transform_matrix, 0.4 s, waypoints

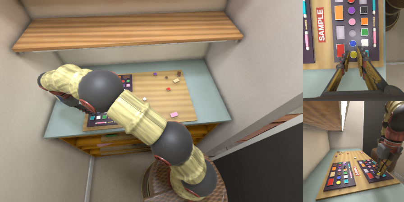R 533 420 65, -5 -29 -95, -98 18 0, 22. Camera 45 178 780, 52 -15 -84, -28 -96 1
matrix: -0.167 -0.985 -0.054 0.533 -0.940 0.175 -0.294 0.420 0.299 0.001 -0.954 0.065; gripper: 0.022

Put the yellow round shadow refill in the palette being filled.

matrix: -0.169 -0.984 -0.049 0.533 -0.937 0.176 -0.302 0.420 0.306 -0.005 -0.952 0.051; gripper: 0.017
